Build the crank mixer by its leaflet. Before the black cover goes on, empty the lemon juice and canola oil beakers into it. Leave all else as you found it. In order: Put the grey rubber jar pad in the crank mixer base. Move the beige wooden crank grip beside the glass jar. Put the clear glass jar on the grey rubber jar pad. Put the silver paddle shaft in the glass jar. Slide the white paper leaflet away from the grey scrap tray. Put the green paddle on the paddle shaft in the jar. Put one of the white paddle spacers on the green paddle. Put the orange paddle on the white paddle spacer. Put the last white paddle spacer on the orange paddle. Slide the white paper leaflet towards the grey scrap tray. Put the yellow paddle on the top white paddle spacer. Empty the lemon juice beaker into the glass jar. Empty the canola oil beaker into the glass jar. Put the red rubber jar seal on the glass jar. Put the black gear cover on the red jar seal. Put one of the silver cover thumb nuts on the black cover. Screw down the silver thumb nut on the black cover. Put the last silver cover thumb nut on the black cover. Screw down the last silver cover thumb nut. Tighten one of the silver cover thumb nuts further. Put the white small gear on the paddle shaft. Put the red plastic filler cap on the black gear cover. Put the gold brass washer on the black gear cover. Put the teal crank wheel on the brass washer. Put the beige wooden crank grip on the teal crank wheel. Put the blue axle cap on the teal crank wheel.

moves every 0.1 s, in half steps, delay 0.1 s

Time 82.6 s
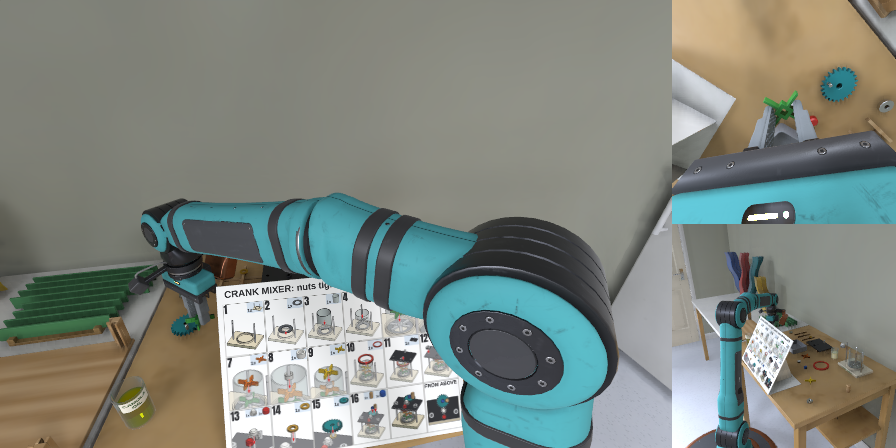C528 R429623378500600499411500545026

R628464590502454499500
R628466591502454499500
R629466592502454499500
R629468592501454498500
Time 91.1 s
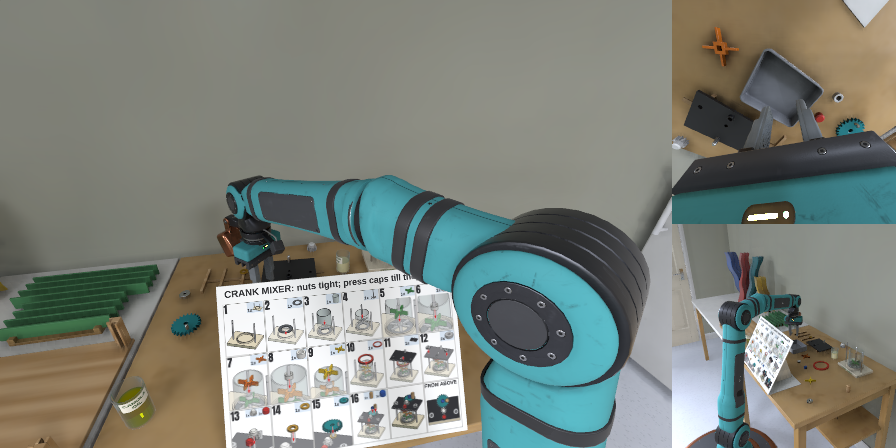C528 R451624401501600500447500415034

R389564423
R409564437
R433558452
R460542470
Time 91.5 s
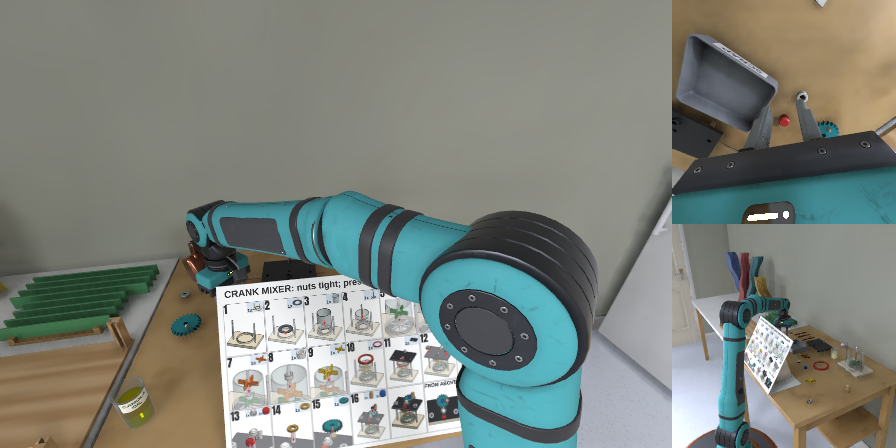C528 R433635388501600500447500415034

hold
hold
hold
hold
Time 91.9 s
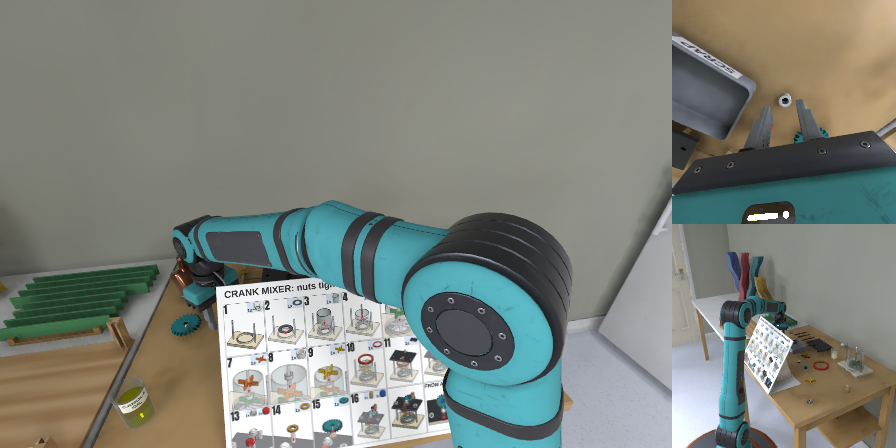C528 R429639386500600500447500415034

R499514498
R499532498
R499544498
R501546497
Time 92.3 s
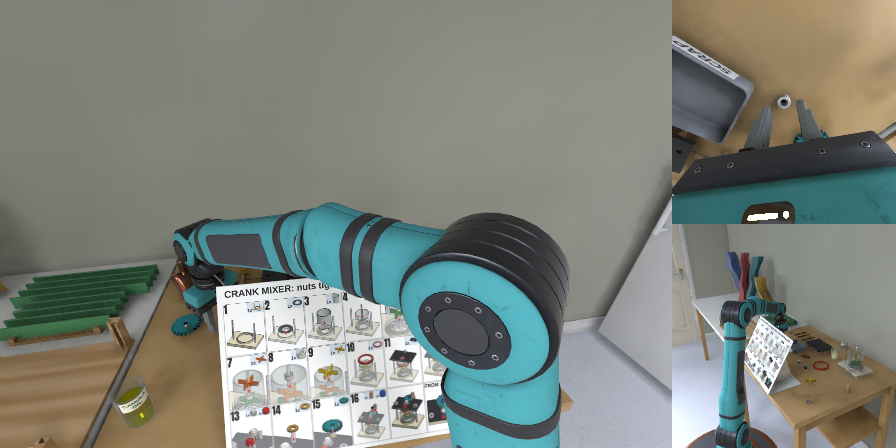C528 R429643386500600499447500415034

R501532497
R502518496
hold
hold
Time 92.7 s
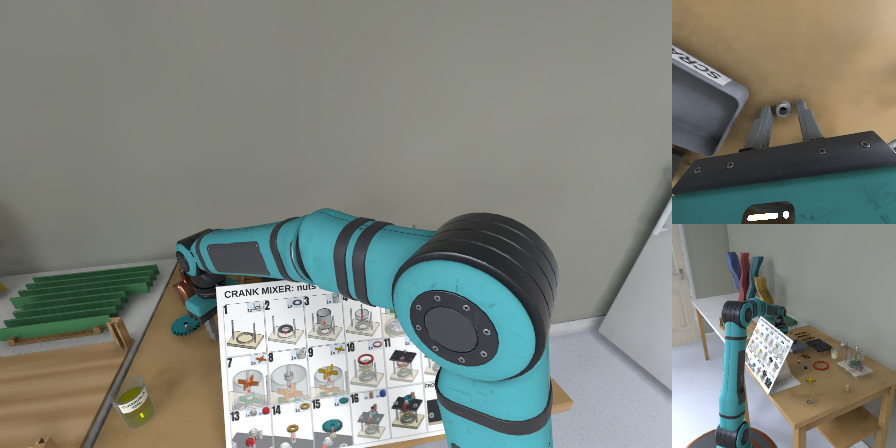C528 R429647386500600499447500415034

R502498499
R502498499500500500477
hold
hold
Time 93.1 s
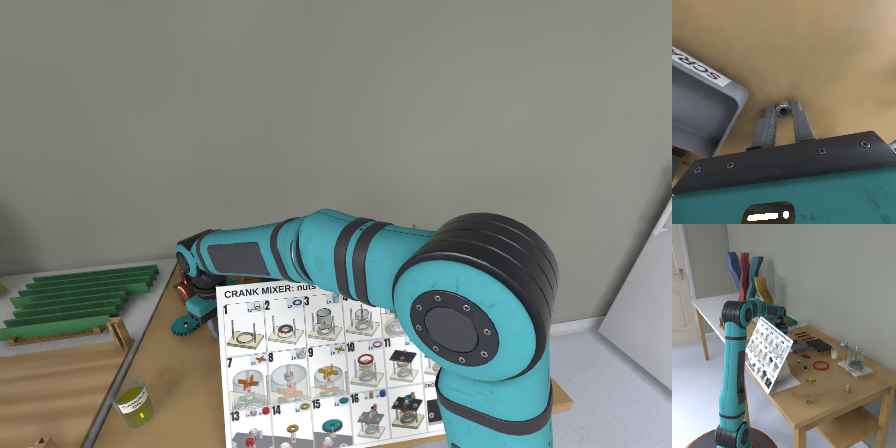C528 R429647386500600499447499415018

hold
R502488499
R502472499
R502450499
R501430497
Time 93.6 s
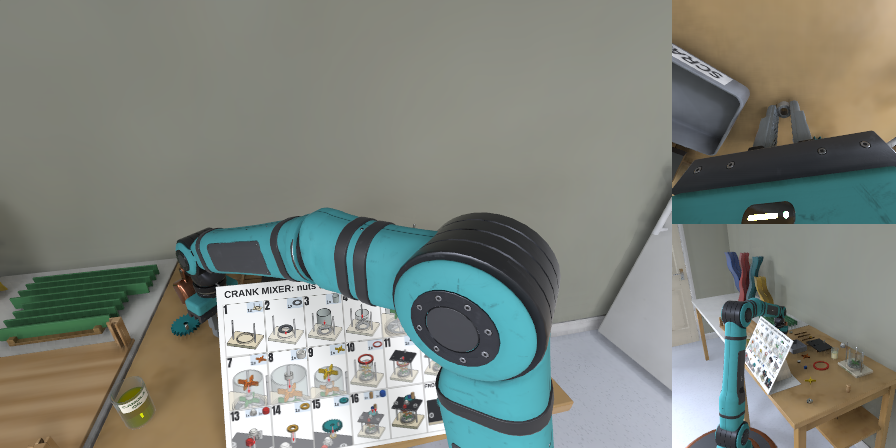C528 R429645386500600499447499415018

R501424497
R501430497
R502444499
hold
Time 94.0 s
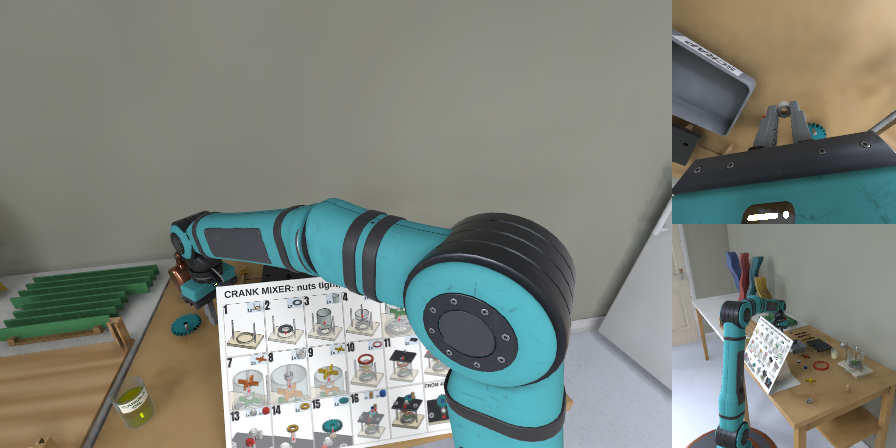C528 R429635386500600499447499415018

hold
hold
hold
hold
R516486507
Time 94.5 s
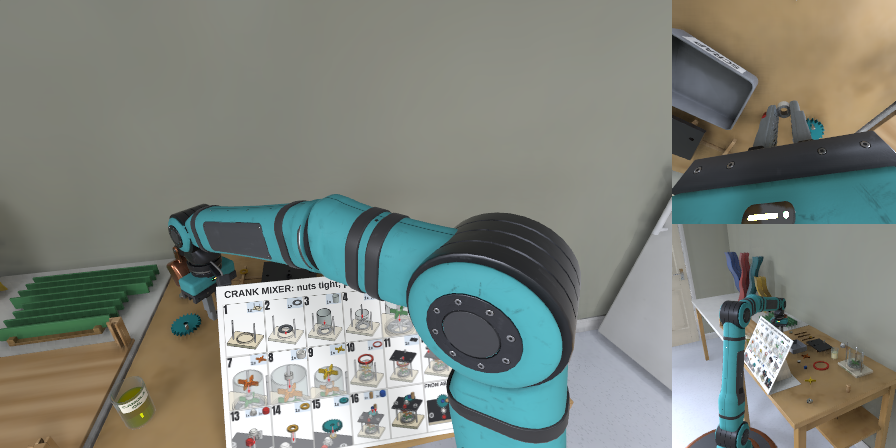C528 R429632386500600499447499415018

R533476519
R561464537
R585458553
R602456566
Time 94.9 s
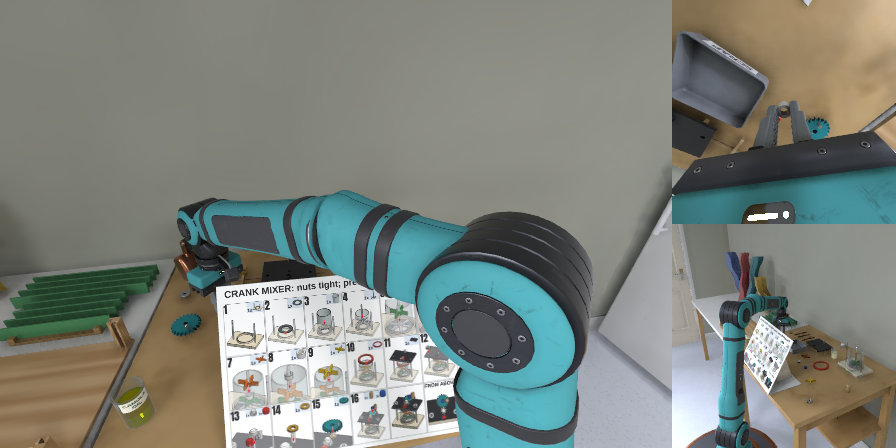C528 R434629389500600499447499415018

R614456573502502499500
R619456574
R622458577
R622460577
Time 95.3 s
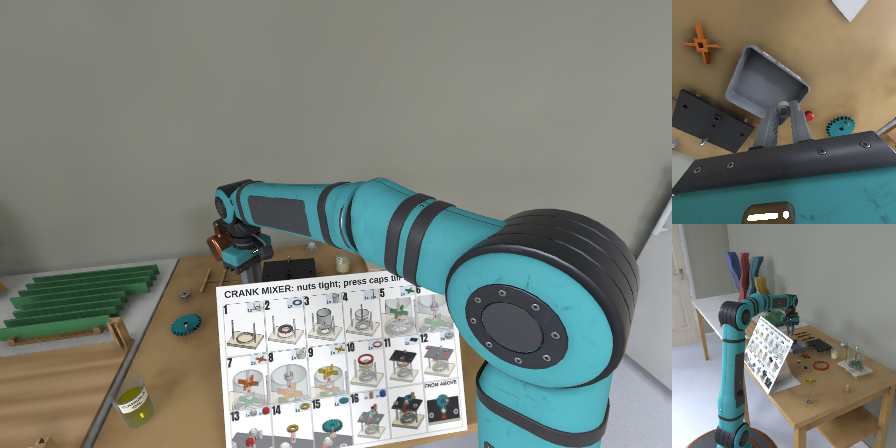C528 R453622402500600499446499416018

R623460578
R623460578502502499500
R623460578
R623462578
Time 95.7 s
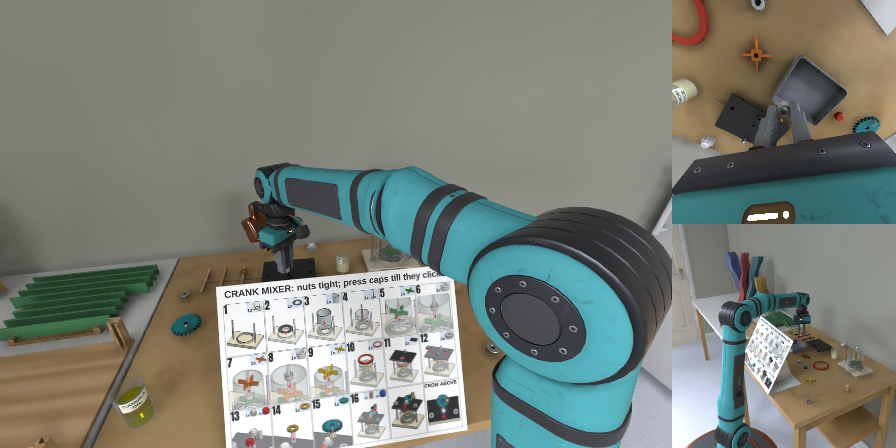C528 R469617413500600500446499416018

R624464577
R624464577
R623466580500502500500
R623466580
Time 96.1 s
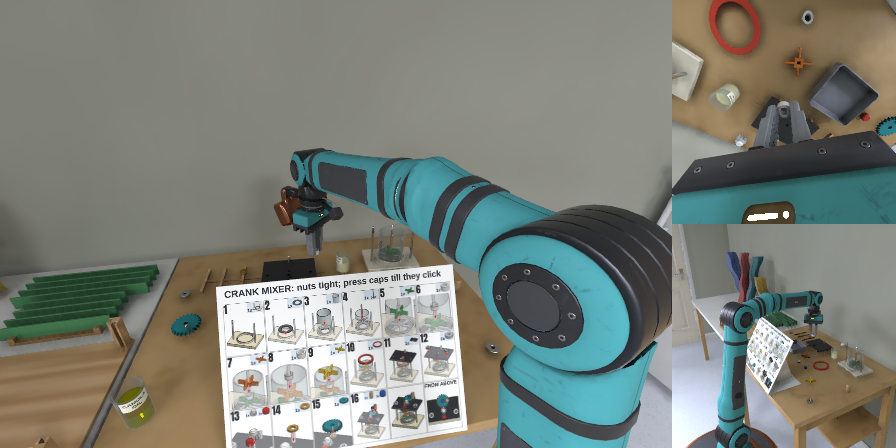C528 R488612425500600500446500416018

R623468580
R624470579501502497500
R625470578
R626472578
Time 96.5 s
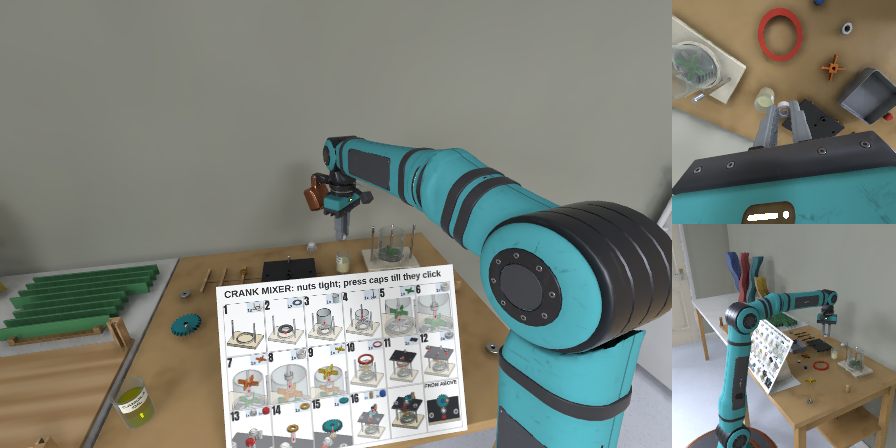C528 R506607437499600499445499417018

R627474579502502499500
R625476580
R625480580
R621486575502502499500
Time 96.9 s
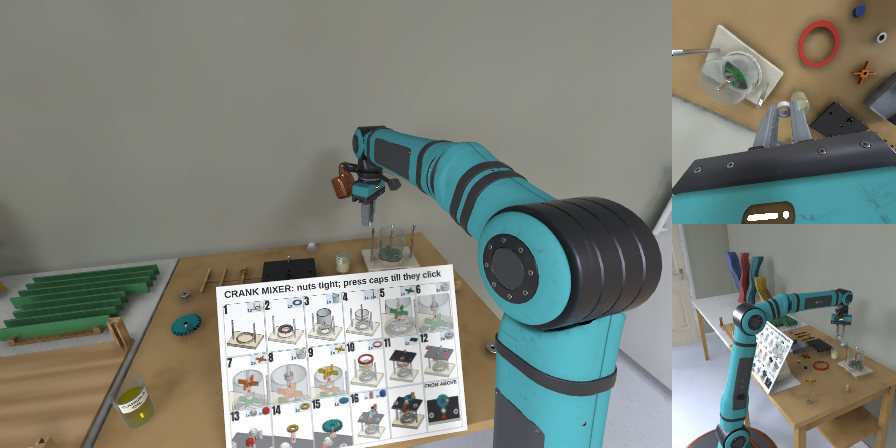C528 R525604450500600500444500417018

R613496571
R590506555
R566514540
R537514523
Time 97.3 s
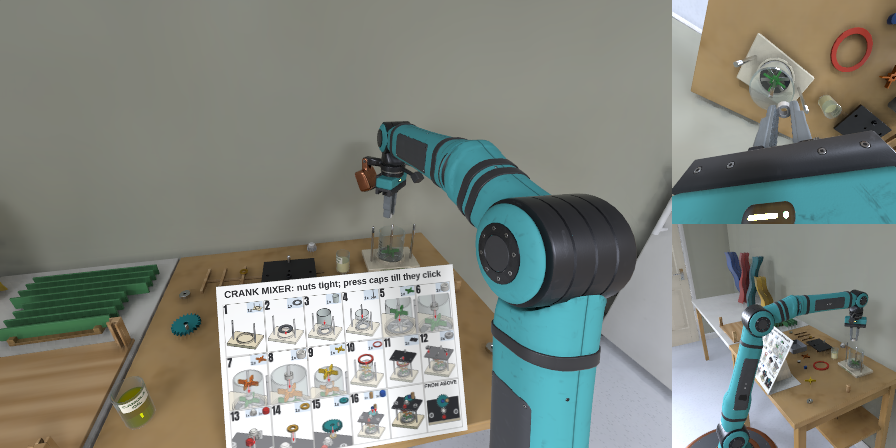C528 R541604460500600500443500418018

hold
R507502503
hold
hold
R502516499
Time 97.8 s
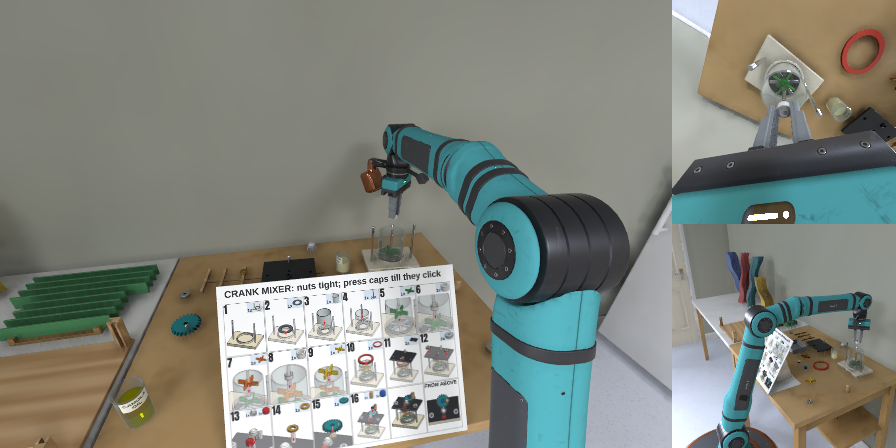C528 R545605463500600500443500418018

R502534499
R502542499
R502540499
R502540499
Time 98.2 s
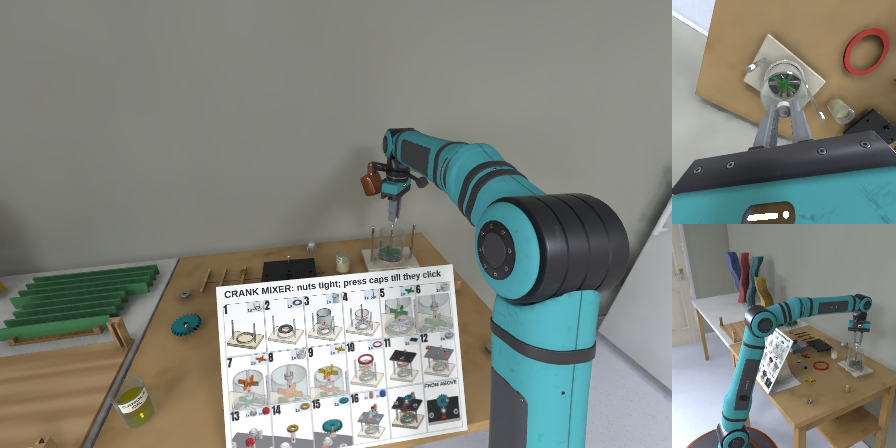C528 R545609463500600500443500418018

R502544499
R501556497
R499564498
R499570498
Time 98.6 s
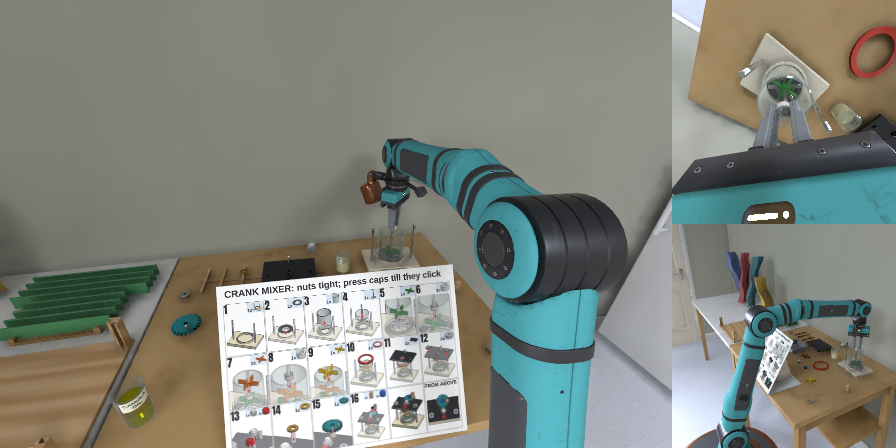C528 R545616463500600500443500418018

R499572498
R501570497
R501564497
R501546497
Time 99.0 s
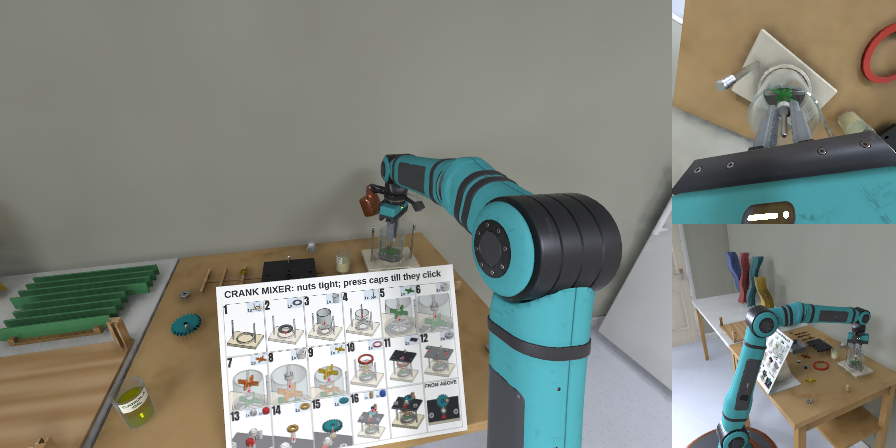C528 R544627463500600500443500418018

R501526497
hold
hold
hold
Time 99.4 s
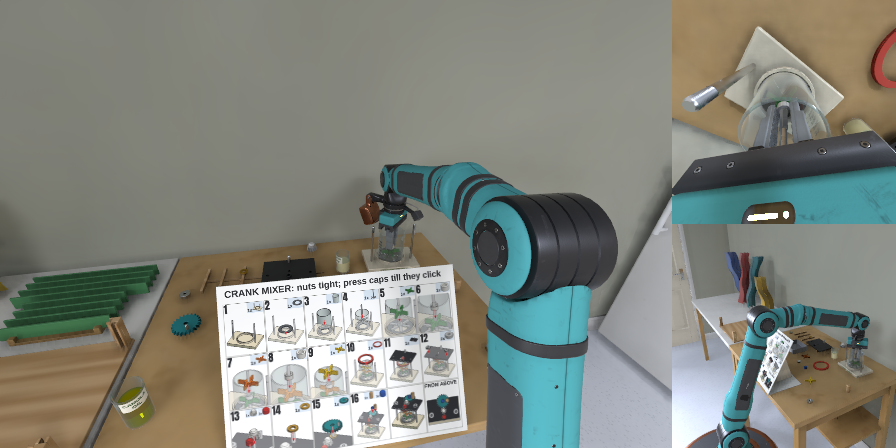C528 R544634463500600500443500418018

hold
R502498499500500500514
R502498499500500500509
hold
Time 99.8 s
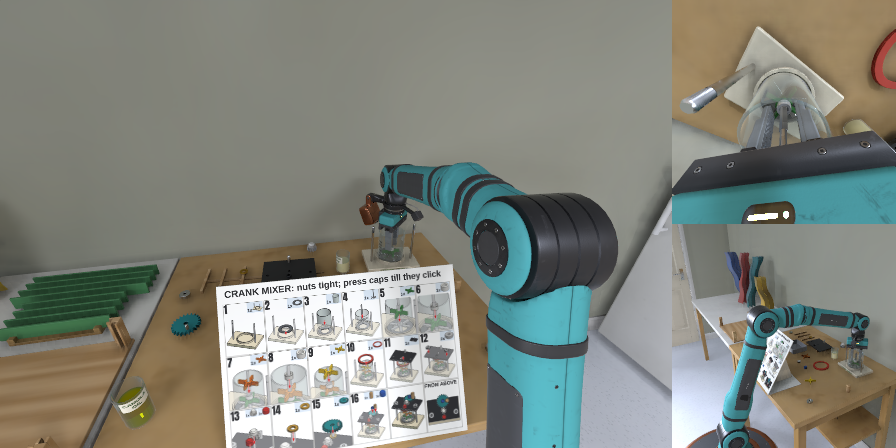C528 R544634463500600500443500418031

hold
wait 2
R501472497
R501442497
R501406497
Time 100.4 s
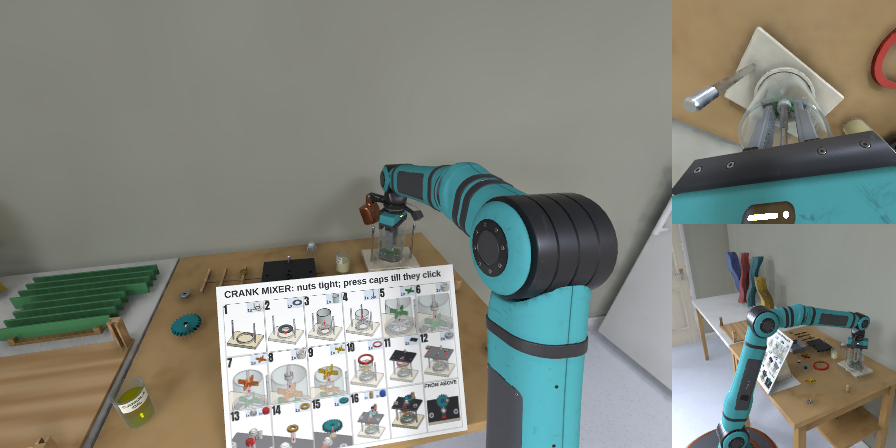C528 R545632463500600500443500418027

R501382497
R499378498
R497386495
R487410485500496500500
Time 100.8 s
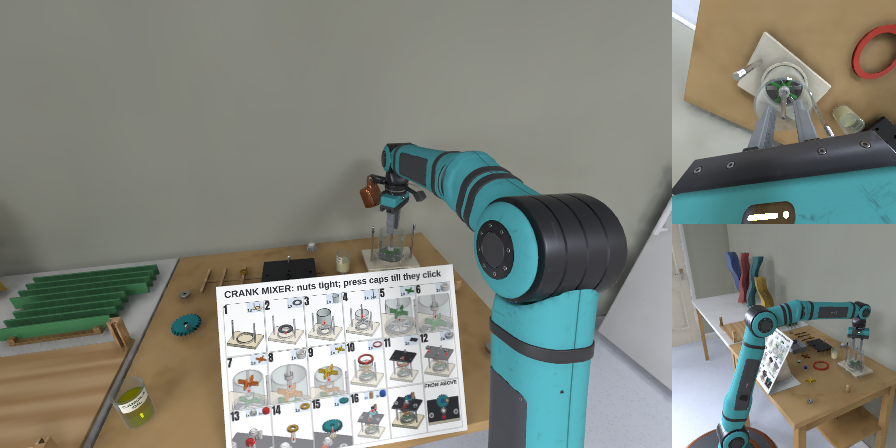C528 R544614463500600500443500418027

R472432473500492500500
R449460450500486500500
R426480432498482501515
R409502413498478501500
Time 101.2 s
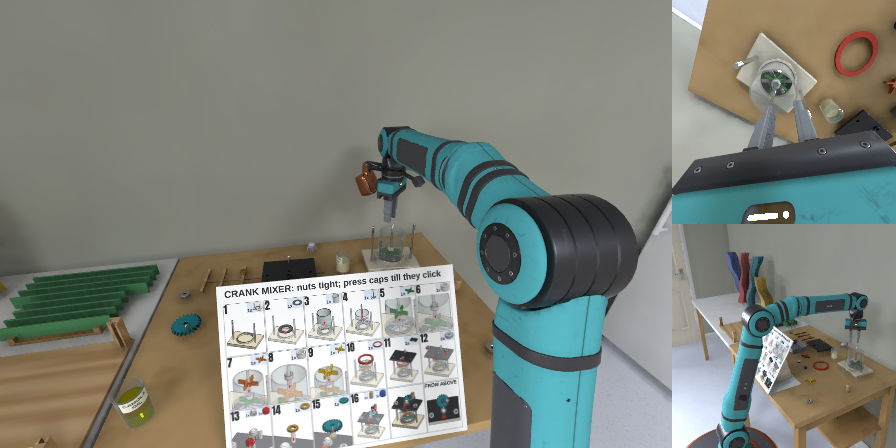C528 R540606458500600500447501415027

R401518406500474500500
R398532404500472500500
R397538402500472500500
R397546403498474501500
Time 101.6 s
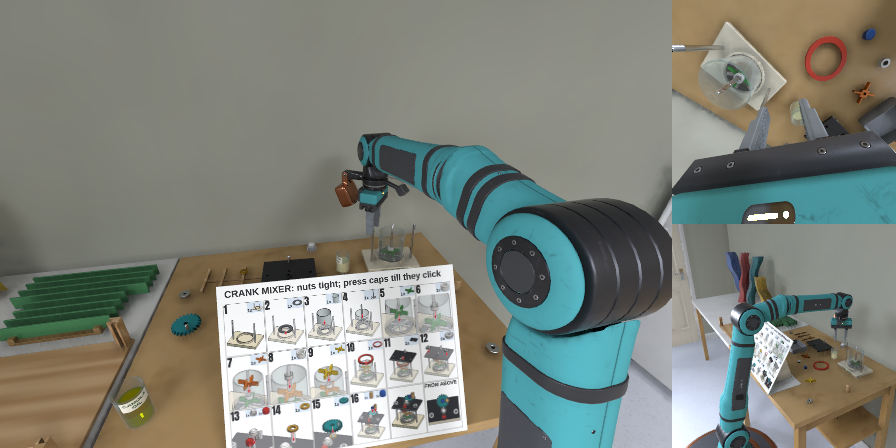C528 R524609445501600500459501409042

R398550404499474503500
R399556406499474503500
R402560407501474502500
R405564408500474500500
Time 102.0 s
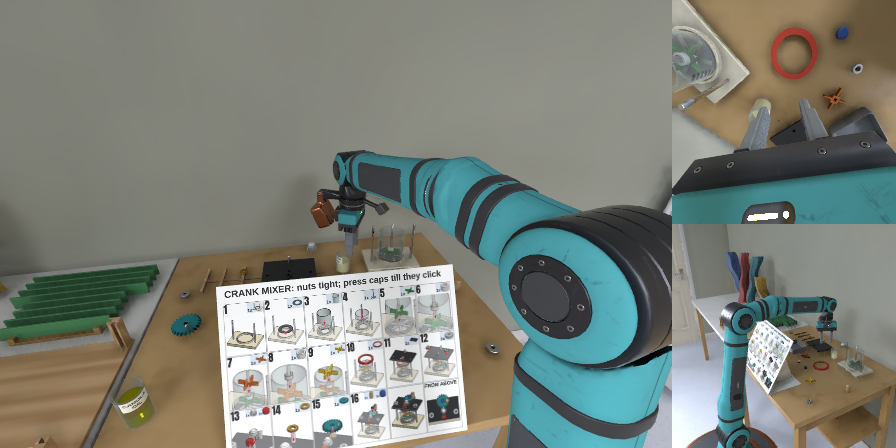C528 R507619429501600500474500403042

R407568409501476502500
R410574414499476502500
R417578423498478502500
R435574438500482502500
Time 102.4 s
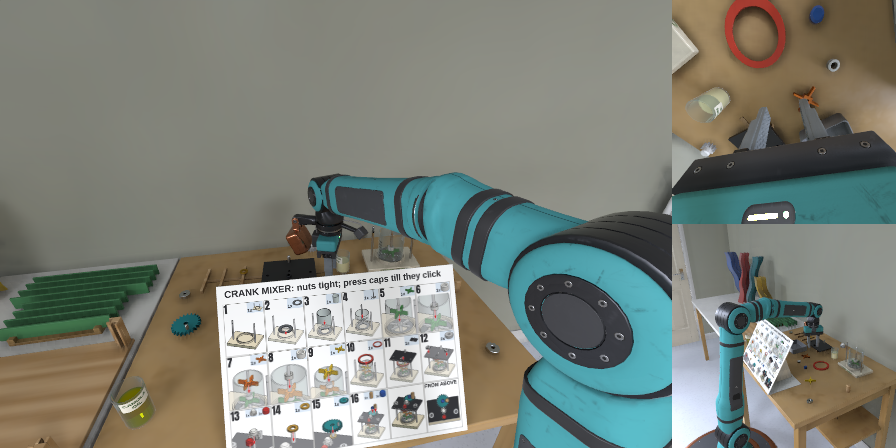C528 R494628417501600500485500401042

R456566456
R477544472500494500500
R489524485
hold
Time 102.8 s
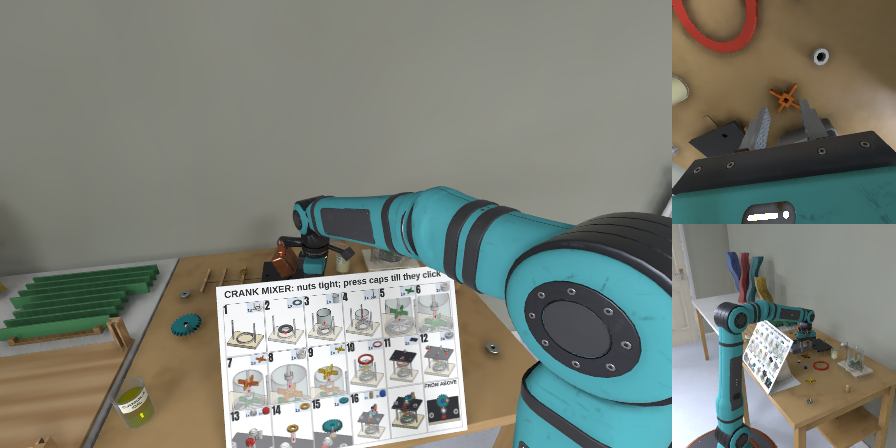C528 R487639410501600500492500400042

hold
hold
hold
R502514500
R502532500500498502500
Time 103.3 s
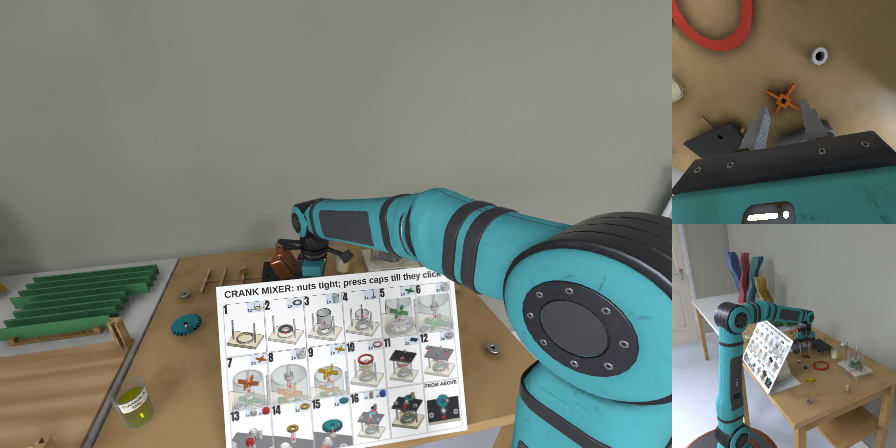C528 R486639410501600500492500400042

R502544498
R502546498
R502532498
hold
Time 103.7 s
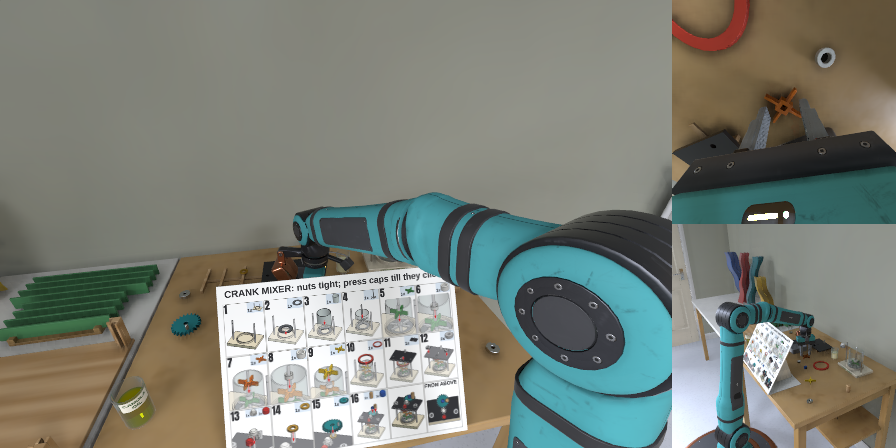C528 R486645410500600500493500400042

hold
R502500498
R502498498500500500476
hold
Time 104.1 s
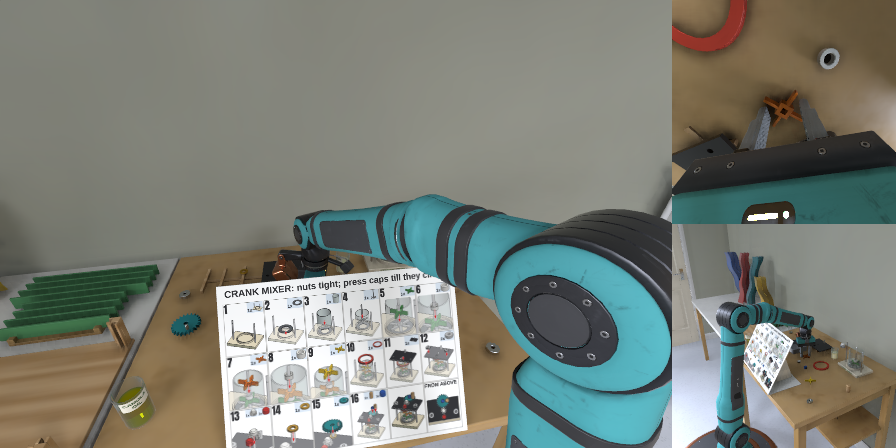C528 R486647410500600500493500400040

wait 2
R502494498
R502480498
R502462498500500500490
R502440498
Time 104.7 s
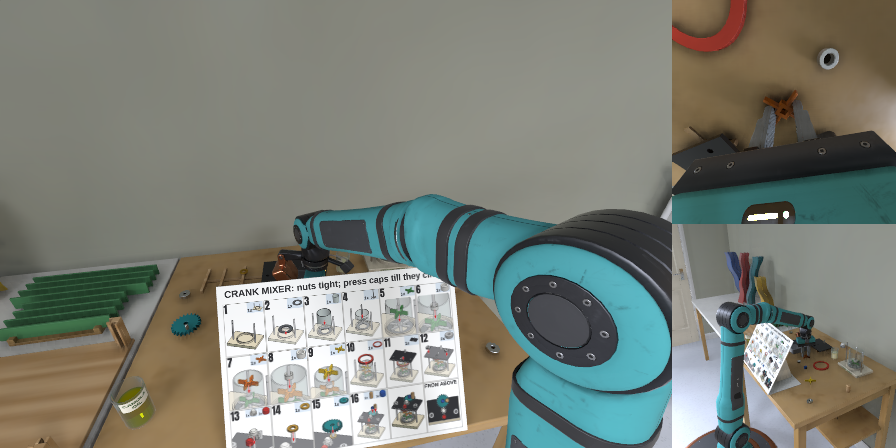C528 R487647410500600500493500400026

R502426498
R500426498
R502436498
R502456498
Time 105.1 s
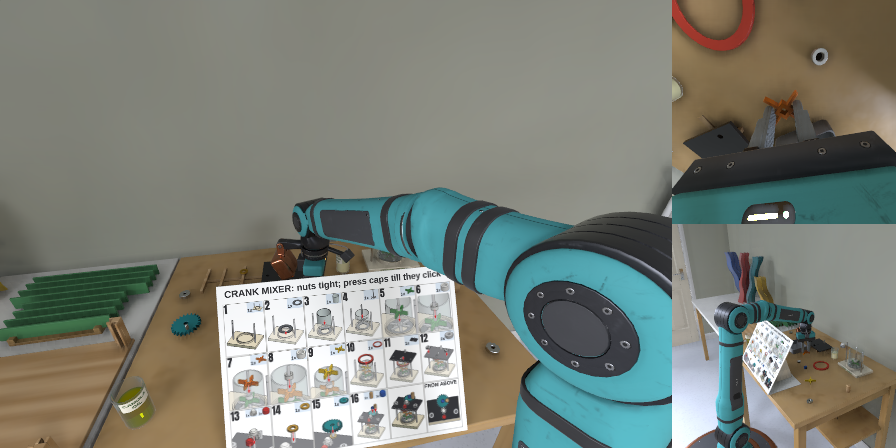C528 R487637410500600500493500400026

hold
hold
hold
hold
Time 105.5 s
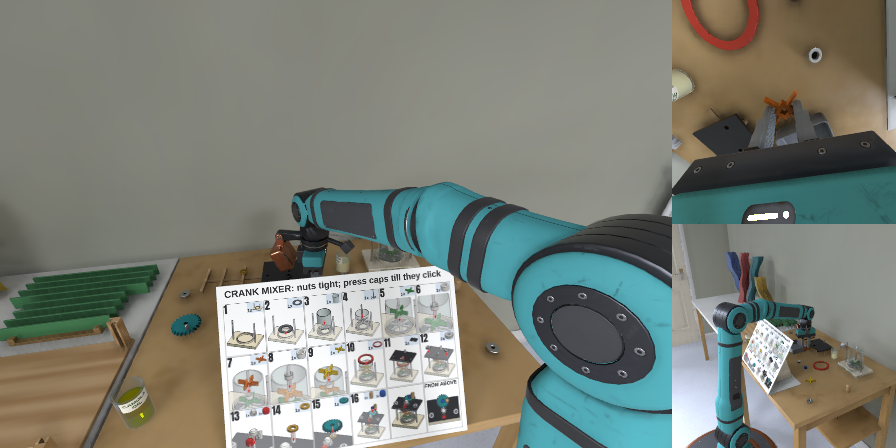C528 R487632410500600500493500400026

R513484509500504500500
R526468520500506500500
R549452542500512500500
R567442558500516500500
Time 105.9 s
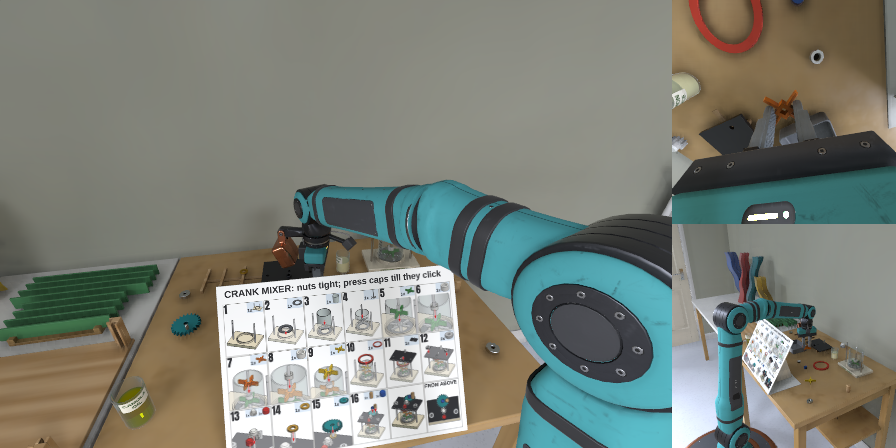C528 R488630412500600500491500400026

R586436574502520500500
R595434583502522500500
R602434586502522500500
R604436589500524500500
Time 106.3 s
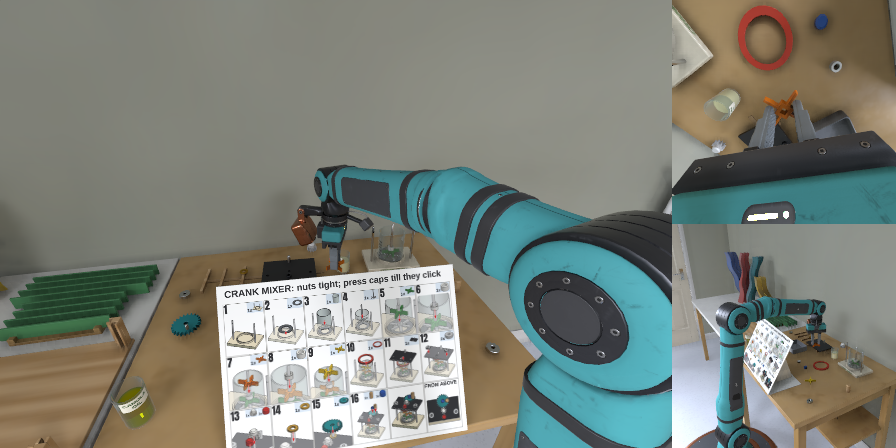C528 R501621423500600500481500402026

R605438590500524498500
R605442592500524498500
R606444591501524498500
R607448592502524499500
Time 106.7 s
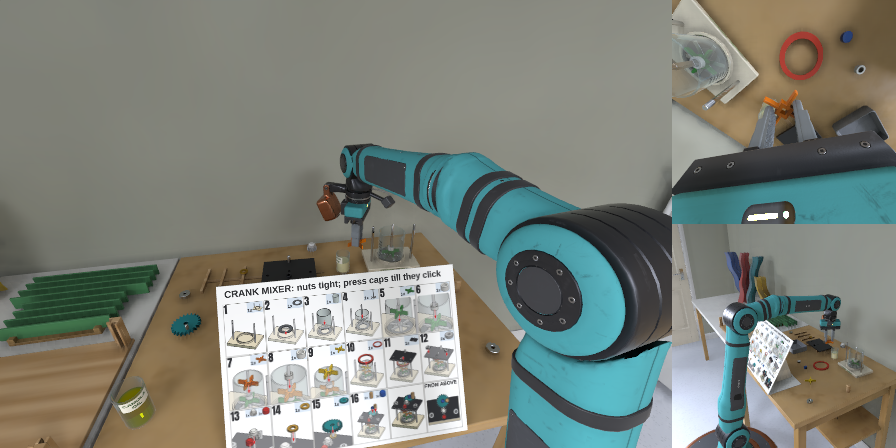C528 R516612437500600499468499405026

R609452593502526499500
R609456593502526499500
R603466589501524497500
R596478581499522498500
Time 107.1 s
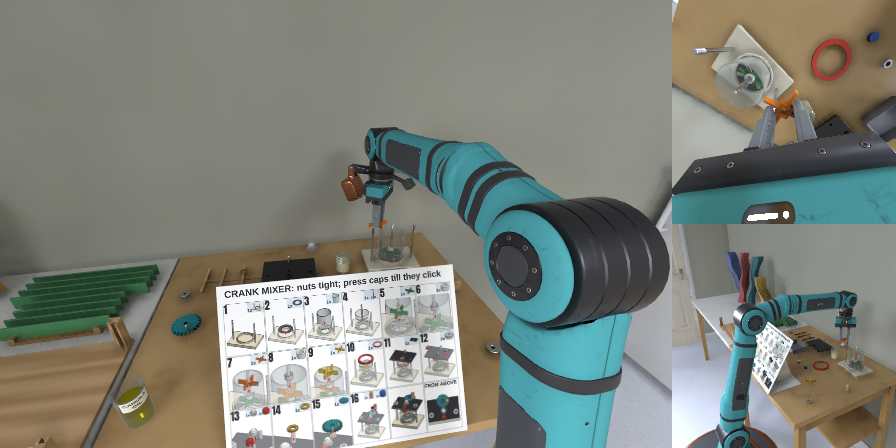C528 R532605452499600500456500410026

R575496563500516500500
R554512544500512500500
R529514522
R513508511
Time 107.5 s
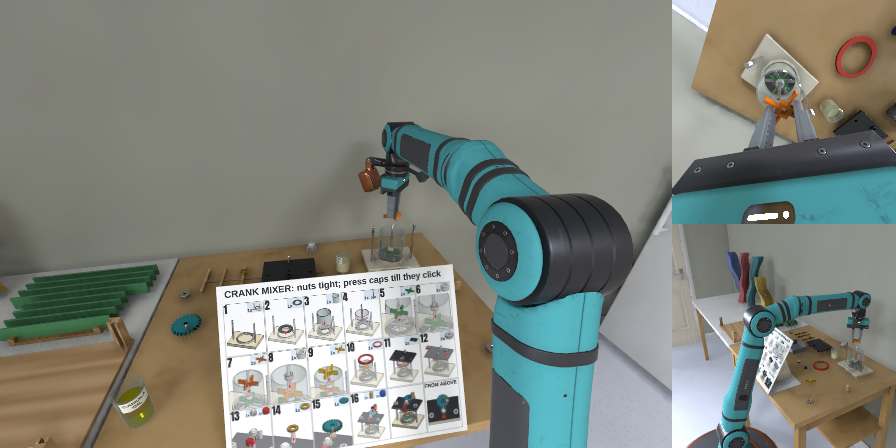C528 R544604461499600499448499415026

hold
hold
hold
hold
R501514497500502500500
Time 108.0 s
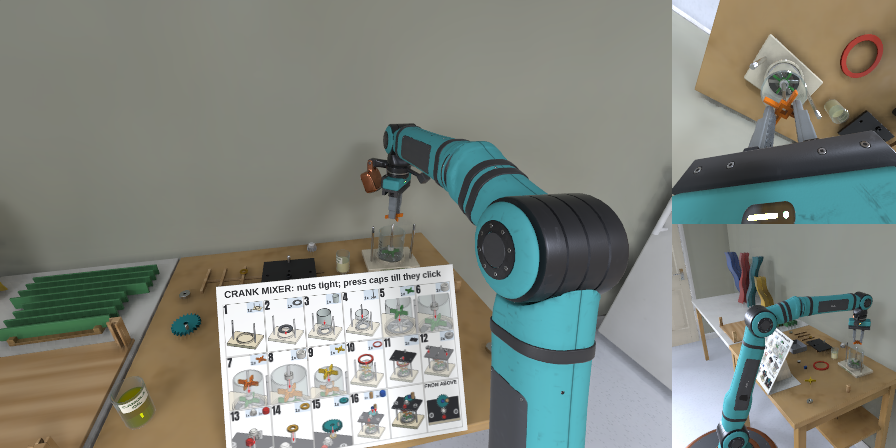C528 R545605463500600500447500415026

R502532499
R502540499
R502538499
R501536497
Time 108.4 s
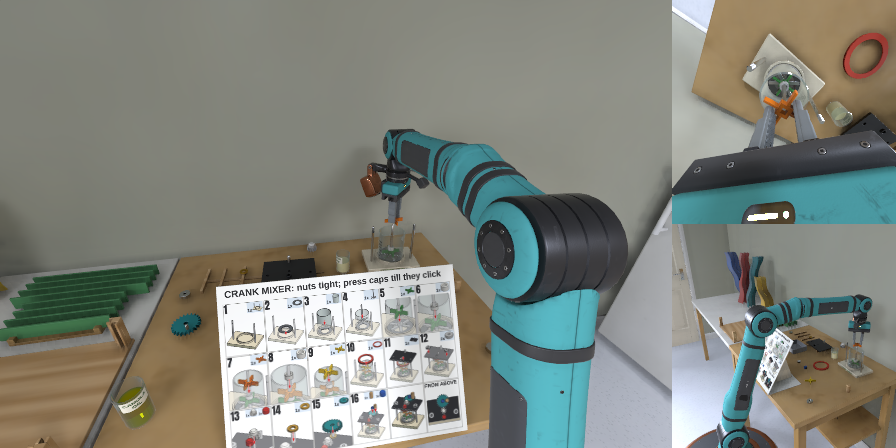C528 R545610463500600500447500415026

R501538497
R501548497
R501560497
R499566498
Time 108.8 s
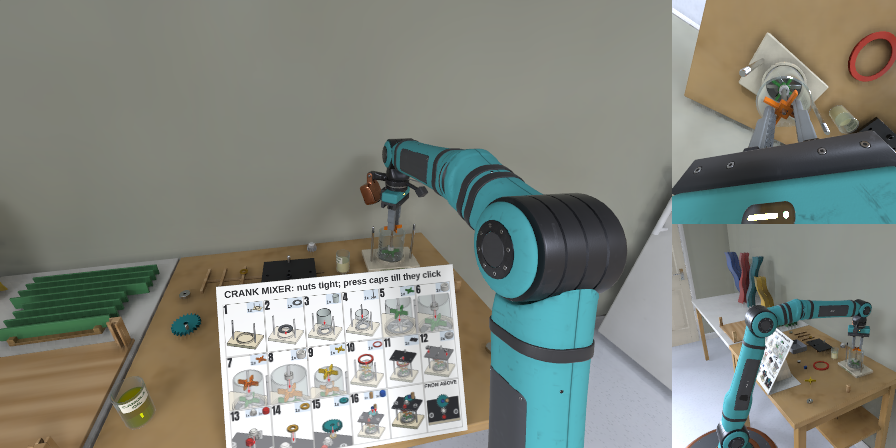C528 R545618463500600500447500415026

R499570498
R499566498
R501560497
R501542497
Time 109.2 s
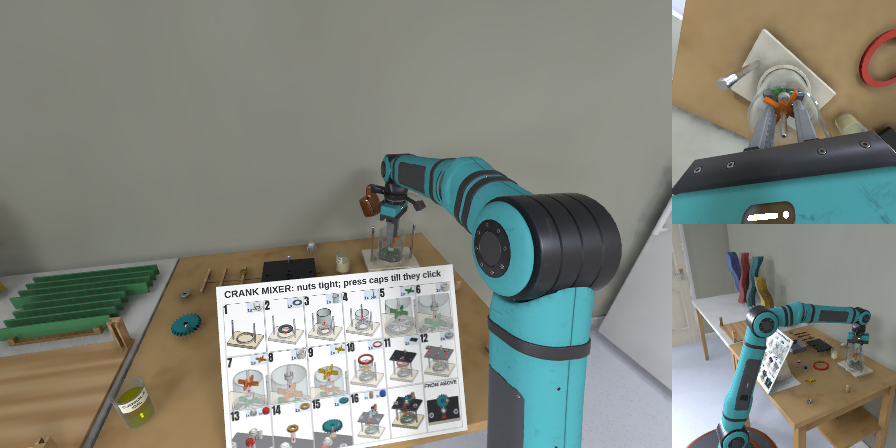C528 R544627463500600500447500415026

R501524497
hold
hold
hold
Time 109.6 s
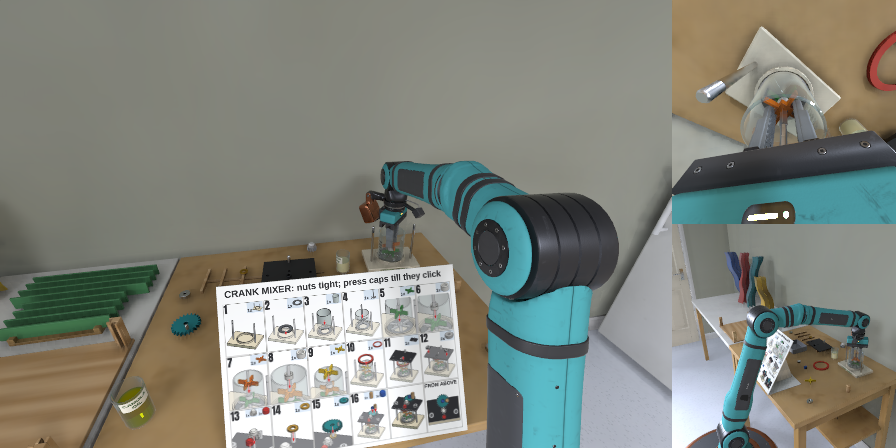C528 R544632463500600500447500415026

hold
R502498499500500500514
R502498499500500500508
hold
hold
